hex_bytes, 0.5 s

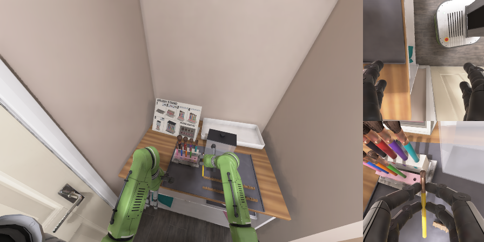R 138 668 442, -26 78 57, 96 25 10, 2, tips 19 -9 146, 18 9 146, -18 9 146, -18 -9 146. L -110 619 255, 5 100 3, -26 4 -96, 126, tips 18 74 147, 18 -74 147, -18 -74 147, -18 74 147. Base. Camera 1606, 0 62 78, 100 0 0

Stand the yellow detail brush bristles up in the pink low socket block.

9736A97E88F3BFE625FFD800800800800800800800800800800800800800800800800800800000800800800800800800800800800800800800800800800
